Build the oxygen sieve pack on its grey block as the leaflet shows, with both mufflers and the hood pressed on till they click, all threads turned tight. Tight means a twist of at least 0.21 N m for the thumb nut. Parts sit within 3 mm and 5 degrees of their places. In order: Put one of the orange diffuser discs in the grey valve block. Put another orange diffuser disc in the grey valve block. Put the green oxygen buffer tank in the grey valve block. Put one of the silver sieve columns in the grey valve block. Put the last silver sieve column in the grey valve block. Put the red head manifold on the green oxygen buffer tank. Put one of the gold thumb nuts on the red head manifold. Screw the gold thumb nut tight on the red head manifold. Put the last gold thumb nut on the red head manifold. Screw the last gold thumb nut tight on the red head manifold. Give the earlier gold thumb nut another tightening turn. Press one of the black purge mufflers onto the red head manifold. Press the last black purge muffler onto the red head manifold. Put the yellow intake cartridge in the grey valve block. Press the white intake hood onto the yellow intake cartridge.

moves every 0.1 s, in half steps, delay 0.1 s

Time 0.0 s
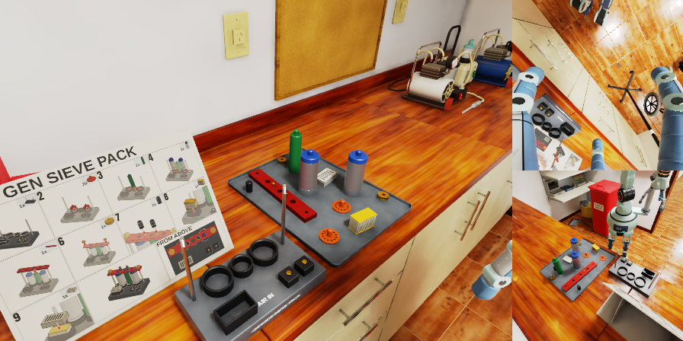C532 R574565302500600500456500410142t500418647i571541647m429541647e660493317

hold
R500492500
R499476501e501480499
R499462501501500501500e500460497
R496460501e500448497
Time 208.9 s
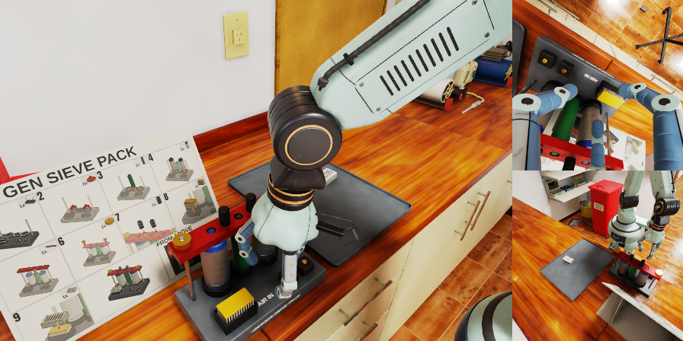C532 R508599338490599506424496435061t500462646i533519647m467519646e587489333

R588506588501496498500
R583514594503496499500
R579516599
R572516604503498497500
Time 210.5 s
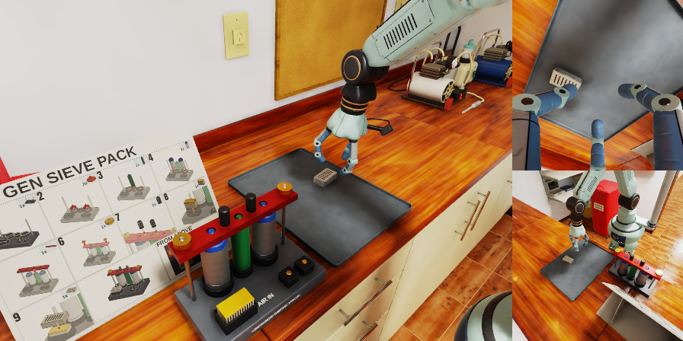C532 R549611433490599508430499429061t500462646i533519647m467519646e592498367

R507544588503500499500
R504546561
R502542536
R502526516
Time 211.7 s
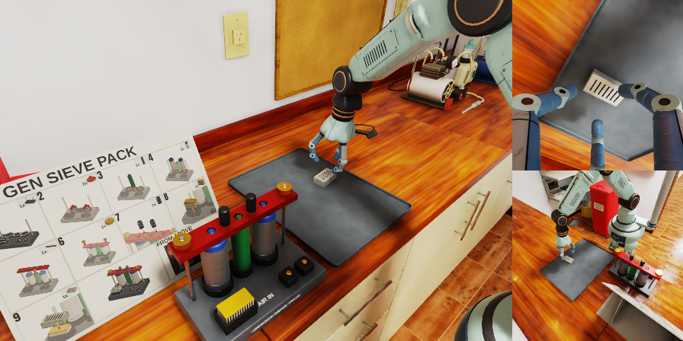C532 R550626454490599510430500428061t500462646i533519647m467519646e587512385

R498544499
R500532500
R500516500
hold
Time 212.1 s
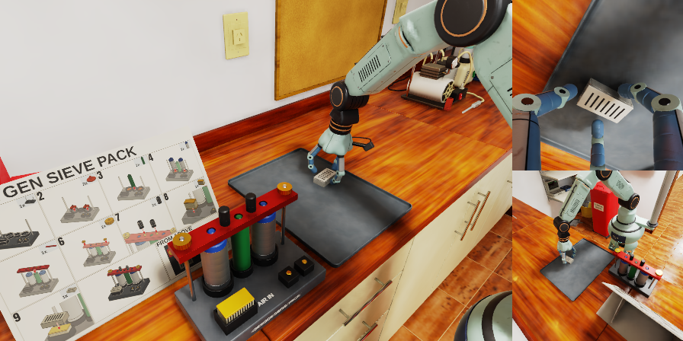C532 R549635454490599510431500428061t500462646i533519647m467519646e585516388

hold
Rt500505500i496497500m504498500
hold
Rt500505500i495497500m504498500
Rt500505500i495497500m504498500
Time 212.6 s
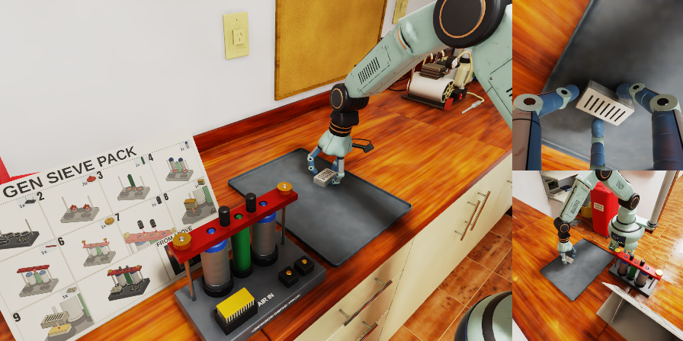C532 R549635454490599510431500428054t500465646i531518647m469518646e585516388

Rt500505500i495498500m504498500
Rt500505500i495498500m504498500
Rt500505500i495497500m504497500
Rt500504499i494496498m506496498
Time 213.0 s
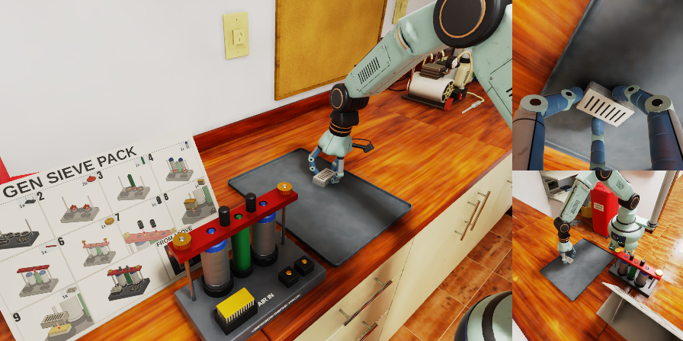C532 R549635454490599510431500428044t500471647i526515647m473516647e585516388

Rt500514494i482489491m518489492
Rt500523489i471483483m529484484
Rt500524488i469482481m531483482
Ri469482481m529486484
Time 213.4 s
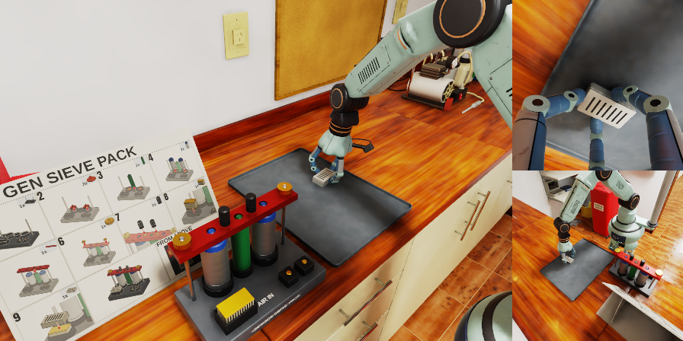C532 R549635454490599510431500428038t500474645i524514646m476512645e585516388

Rm529487484
Rt500521490
hold
R500498500
R501482498
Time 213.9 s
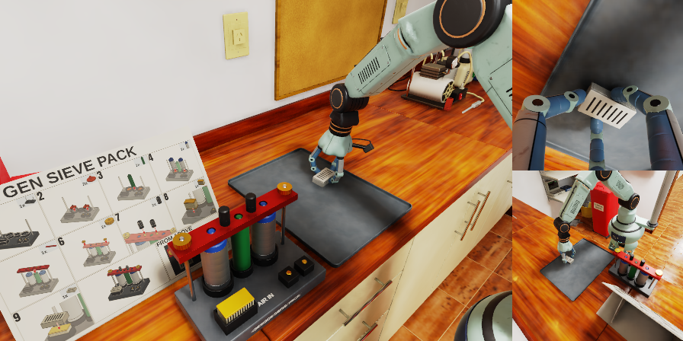C532 R549635454490599510431500428037t500475645i524514646m476512645e585516388

R501464494m530488484
R499452473
R498446446
R497446418500502500500
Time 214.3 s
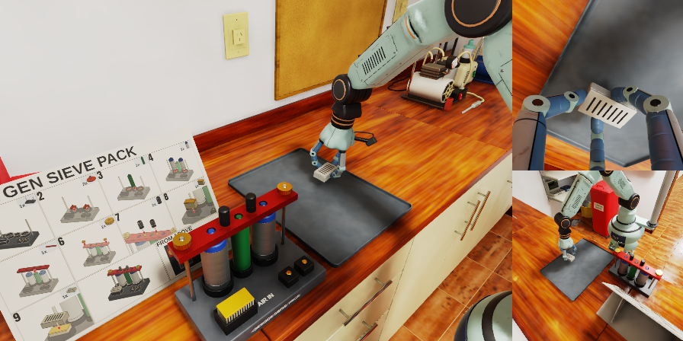C532 R549627450490599510431500428037t500475645i525514646m476513645e586512384

R496450395498502499500
R495458384498502499500
R496466378496504498500
R494472377497504497500i468482480m530489484
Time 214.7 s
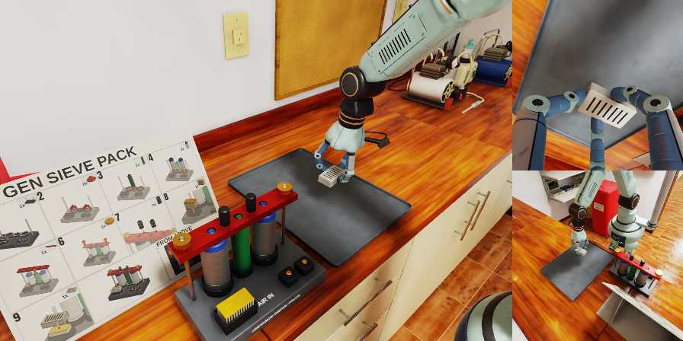C532 R549617427490599510430501429037t500475645i525514646m477513645e590498368

R492474376
R486474375496504498500
R481472375
R473472379496504498500
